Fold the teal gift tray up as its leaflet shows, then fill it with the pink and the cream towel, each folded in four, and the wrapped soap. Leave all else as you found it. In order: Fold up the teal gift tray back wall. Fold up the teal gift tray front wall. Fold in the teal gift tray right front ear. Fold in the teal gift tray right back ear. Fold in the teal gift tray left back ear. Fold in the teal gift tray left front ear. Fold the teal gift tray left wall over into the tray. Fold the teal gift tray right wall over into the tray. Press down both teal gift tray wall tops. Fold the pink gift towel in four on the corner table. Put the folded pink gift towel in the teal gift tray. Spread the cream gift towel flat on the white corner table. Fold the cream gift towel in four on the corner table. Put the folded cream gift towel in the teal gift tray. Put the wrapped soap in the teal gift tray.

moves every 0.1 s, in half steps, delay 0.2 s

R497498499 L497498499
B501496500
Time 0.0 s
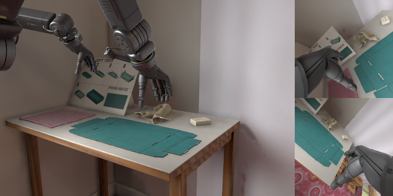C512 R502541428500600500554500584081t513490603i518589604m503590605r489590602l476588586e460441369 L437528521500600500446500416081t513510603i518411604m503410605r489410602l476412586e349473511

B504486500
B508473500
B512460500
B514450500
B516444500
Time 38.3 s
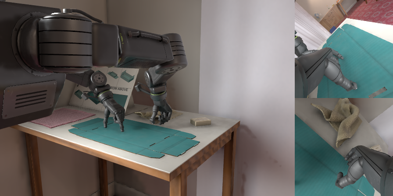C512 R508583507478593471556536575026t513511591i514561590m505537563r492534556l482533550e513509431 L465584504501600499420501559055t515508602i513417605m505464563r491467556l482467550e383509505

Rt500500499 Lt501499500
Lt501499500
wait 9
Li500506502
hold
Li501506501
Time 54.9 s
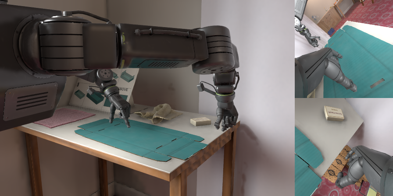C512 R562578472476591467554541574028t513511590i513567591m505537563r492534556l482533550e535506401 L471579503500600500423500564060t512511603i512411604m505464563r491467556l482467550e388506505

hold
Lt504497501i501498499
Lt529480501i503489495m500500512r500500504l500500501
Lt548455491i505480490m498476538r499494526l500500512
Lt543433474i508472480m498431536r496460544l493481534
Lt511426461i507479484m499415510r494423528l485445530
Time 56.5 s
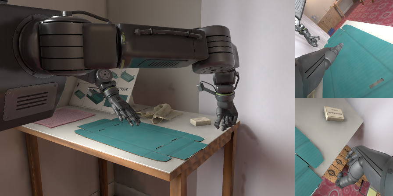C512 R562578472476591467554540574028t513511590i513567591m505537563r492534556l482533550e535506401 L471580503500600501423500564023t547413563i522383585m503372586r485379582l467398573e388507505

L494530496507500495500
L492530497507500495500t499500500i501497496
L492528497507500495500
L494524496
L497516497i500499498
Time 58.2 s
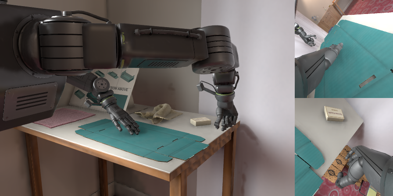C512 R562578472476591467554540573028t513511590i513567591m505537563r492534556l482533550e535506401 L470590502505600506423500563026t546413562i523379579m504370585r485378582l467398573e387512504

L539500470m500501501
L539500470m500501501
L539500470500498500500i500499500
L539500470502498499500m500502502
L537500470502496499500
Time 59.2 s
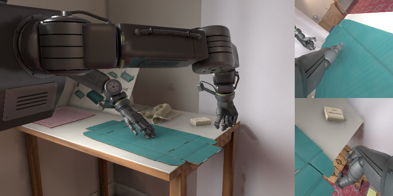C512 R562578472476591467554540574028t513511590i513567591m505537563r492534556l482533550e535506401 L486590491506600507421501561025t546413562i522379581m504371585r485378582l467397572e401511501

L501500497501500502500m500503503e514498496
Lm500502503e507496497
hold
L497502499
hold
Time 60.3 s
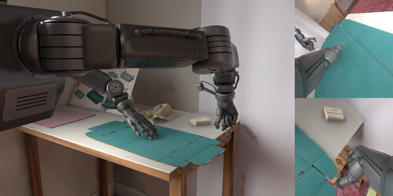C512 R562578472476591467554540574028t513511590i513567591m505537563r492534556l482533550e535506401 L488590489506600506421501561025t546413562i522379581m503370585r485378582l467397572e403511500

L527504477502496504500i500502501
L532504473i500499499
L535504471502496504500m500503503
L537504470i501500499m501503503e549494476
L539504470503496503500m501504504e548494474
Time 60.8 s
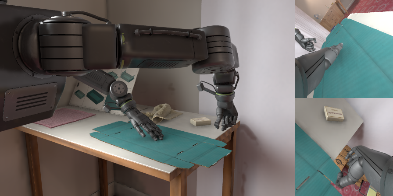C512 R562578472476591467554540574028t513511590i513567591m505537563r492534556l482533550e535506401 L492590486506600506420502560026t546413562i522380581m503370584r485378582l467397572e406512499

L538502468503496503500m501505506e548496474
L536502469i500501501e543500474
L536504469501496502500i500500501m500506507e545504473
L537504470501496502500i500501501
L535504471i500499500
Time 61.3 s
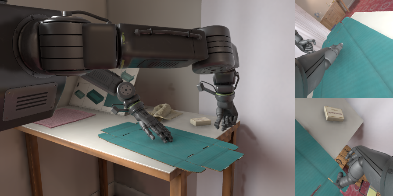C512 R562578472476591467554540574028t513511590i513567591m505537563r492534556l482533550e535506401 L500590480506600506418501558026t546413562i523380581m504370584r485378582l467397572e414511495

L530504474i500501501m501506507
L522504480502498504500i500501501
L513504485
Lm502505505
hold
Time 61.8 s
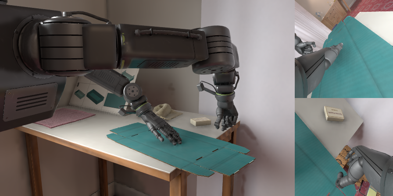C512 R562578472476591467554540574028t513511590i513567591m505537563r492534556l482533550e535506401 L507590475506600506417502556025t546413562i523380581m503370585r485378582l467397572e421511491

Lm502505505
Lm501506506
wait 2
R498500496498500501500
R499500494497502503500 L497508499m502506506
R498502490493502505500 L497510499
R498504486492502506500 L497512499
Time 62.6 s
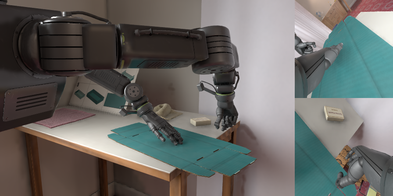C512 R562578472476591467554541573028t513511590i513567591m505537563r492534556l482533550e535506401 L508590474507600506417502556025t546413562i523380582m503371586r485378582l467397572e421512490

R499508483490504507500 Lm501507507
R499512483489504509500 L495512498
R499516483487504510500
R499516487487504510500
R500518489490504507500 L497510499m502507508
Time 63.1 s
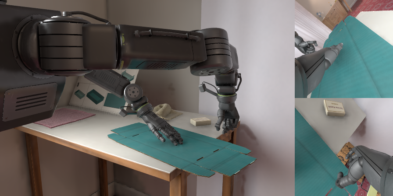C512 R562579469471588462554548569028t513511590i513567591m505537563r492534556l482533550e534508403 L508591474508600505417503555025t546413562i523380581m503371584r485378582l467397572e421513490

R497522493492502506500
R498528495 Li500501502
R497530497 Lm502508509
R497528497
R496520495 Li499500500
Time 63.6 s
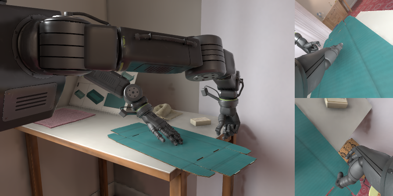C512 R562583467466584458553554565028t513511590i513567591m505537563r492534556l482533550e532511406 L508591474508600505417504555026t546413562i523379581m504370584r485378582l467397572e421513490

R492512492 Li499501501
R488506488
R488502488 Li499500500m501509509
Li500501501
R495500493 Lm501509510
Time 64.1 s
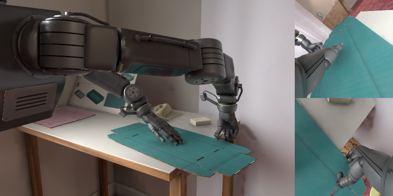C512 R561587466466584457552555565028t513511590i513567591m505537563r492534556l482533550e532513406 L508591474508600505417504556026t546413562i522379581m504370584r485378582l467397572e421513490

Lm501509510
Rm500500499
Li500502502m501508509
Lm501509509
Lm501510510
R497498499m500499500 Lm501509509
R497496499
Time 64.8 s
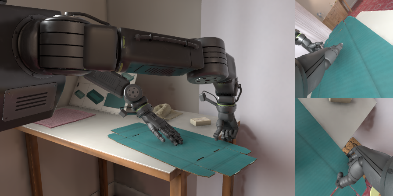C512 R560587465466584457553555565029t513511590i513567591m505537562r492534556l482533550e533513404 L508591474508600505417504556025t546413562i522379581m504370585r485378582l467397572e421513490

R497490497 Lm501509509
R497484497e502488499
R496478495e504484494 Lm501510509
R496476495e504480494 Lm501510510
R493474494 Li500501501m501510510
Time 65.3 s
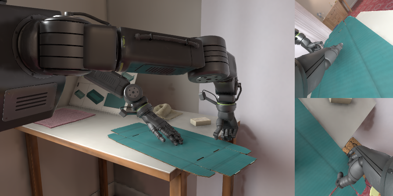C512 R560586465466584457552555565029t513511590i513568591m505536562r492534556l482533550e534512404 L508591474508600505417504556025t546413562i522380581m504371585r485378582l467397572e421513490

R493472494
R490472493i500496499
R490472491i501494499 Lm501511511
R487474490i501492499
R487476490i501491498 Lm500512512
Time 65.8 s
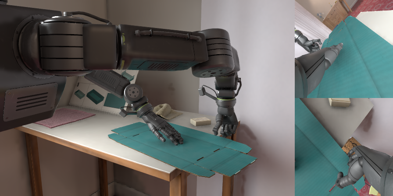C512 R559582464466583457552555565031t513511590i512573592m505536562r492534556l482533550e535508402 L508591474508600505417504556026t546413562i523379581m504370584r485378582l467397572e421513490

R485480491i501490498 Li499502502
R486482493i502489497 Lm499513513
Ri502487497 Li498502503m498514513
Ri502486497 Lm497514514
Ri502486497 Lr499501501
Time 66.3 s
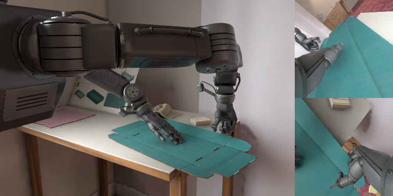C512 R557578462466584457553555565031t513511590i512573592m505536562r492534556l482533550e536505398 L508590474509599505417505556026t546413562i523379581m506369583r486378581l467397572e420513491

Ri502486496 Lm496514514
Ri502486496 Li498501502m496515515
Lm496516515
Ri502487496 Lm496516515
Ri502487496m500501500 Lm495516515
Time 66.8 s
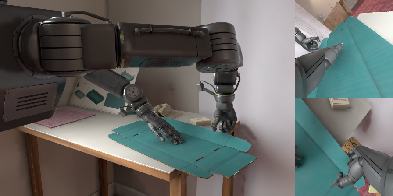C512 R557578462466584457553555565029t513511590i513569591m505536562r492534556l482533550e537505398 L508590474509599504418505557026t546413562i522379581m506369584r485378582l467397572e420513491

Li499502502m495517515
Ri502488497 Li499501501
Rm500500501 Li499502501
R494496501 Li500501500
Lm495516514
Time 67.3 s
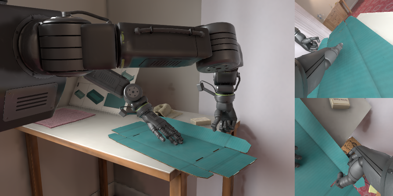C512 R557578462466584457553555565028t513511590i513566591m505537562r492534556l482533550e537505398 L508590474509599505418505557025t546413562i522380583m505371585r485379582l467397572e420513490

Ri501491497 Li500500499
Li500500499
R494496501i501492498 Li500500499
R491496500i501493498 L495516502i500500498m495516514
R488494499 L495520502i500500498m494516514
R483492497 L495522502i500499497
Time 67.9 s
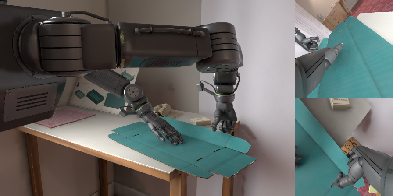C512 R557578462466584457553555565028t513511590i513566591m505537563r492534556l482533550e537505398 L508590474509599505418505557024t546413562i522381583m505371585r485379582l467397572e420513490

R477490497i501493498 L495524502i501498496
R473488499 L495524504i501498495
R470488502 Li501498495
R469488505 Li501498494
R468490506 Li501500499m495518517
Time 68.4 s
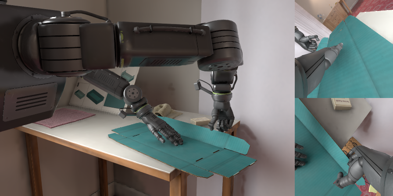C512 R554576461466584457553555565029t513511590i513568591m505537563r492534556l482533550e537504396 L508591474510599504418506557026t546413562i522378579m504370584r485379582l467397572e420514490

R468492506 L496518502i500501503m495519517r501500500
R468492506 Li500502505m495520518
R468494506 Lm495520518
R468494506 Li500502503m495520518
R467496504 Lm495521518
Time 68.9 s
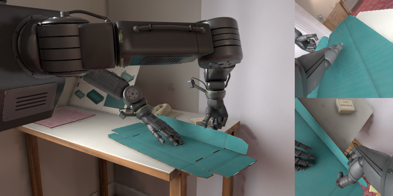C512 R550575462466584457553555565029t513511590i513568591m505537563r492534556l482533550e537503395 L508592474510599504418506557027t546413562i523378579m504369583r485378582l467397572e420515490

R467498504 Li500503503
R468500501 Lm495522519
R471500498 Li500503503
R477502497 Lm495522518
R483502497i501493499 Lm495523519
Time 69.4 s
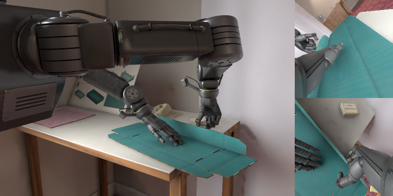C512 R544574463466584458553554565028t513511590i513567591m505537563r492534556l482533550e537502395 L508592474511599504418506557026t546413562i523379580m504370584r486378582l467397572e420515490

Li500502503
R492502497i501494499
Li500503504m495523519
Lm495524519
Ri501495500
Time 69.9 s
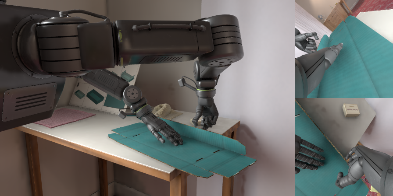C512 R542574463466584458553554565028t513511590i513566591m505537563r492534556l482533550e538502394 L508592474511599504418506557026t546413562i523379580m504370584r486378582l467397572e420515490

hold
R494502496
R491502495i501495500 Lm495524519
R490502493
R488502492i501495500e500492496
R487502490 Lm496525519
R487502490
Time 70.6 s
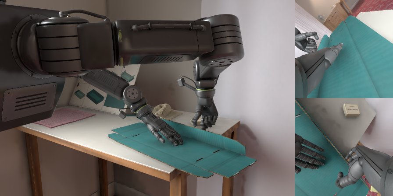C512 R541574463466584458553554565028t513511590i513567591m505537563r492534556l482533550e538501394 L508591474511599504418507557025t546413562i522379581m503371585r486378582l467397572e420515490

hold
hold
R494502496
Lm496525519
Li500502502
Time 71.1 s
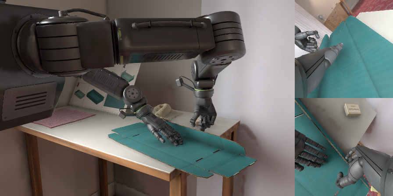C512 R540573462466584458553554565029t513511590i513568592m505537563r492534556l482533550e538500393 L508591473511599504418507557025t546413562i522379581m504371585r486378582l467397572e420515490

Ri501494499
R497502499
R503500503 Li500503503
R508500508i501495499
R515500513
R519500518
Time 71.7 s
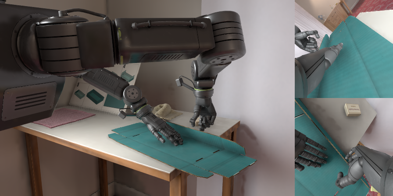C512 R540573462466584458553554565028t513511590i513567591m505537563r492534556l482533550e538500393 L508591473511599504418507557025t546413562i522380581m503371585r486378582l467397572e420515490

R522504521
R523506523i500498500 Lm496524519
R522510519i500499500
R517512514
R510510509i500501501
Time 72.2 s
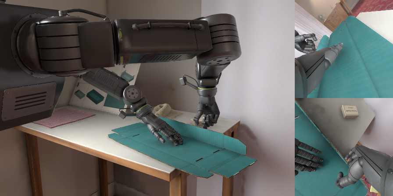C512 R543573465466584457553555565027t513511590i514564590m505537563r492534556l482533550e537501397 L508591473511599504418507557025t546413562i522380581m503371585r486378582l467397572e420515490

Ri500501501
Ri500501501 L495520504
Ri500501500
Ri500501500
Ri500501500
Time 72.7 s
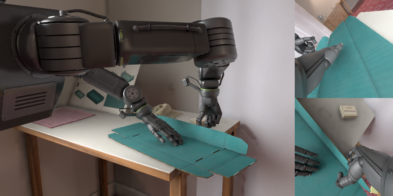C512 R546574467466584457552555565028t513511590i513566591m505537563r492534556l482533550e536503399 L508591473511599504418507557025t546413562i522380581m503371585r486378582l467397572e420515490

R500502500
hold
hold
R500500500
R500496500t500498500i500501500
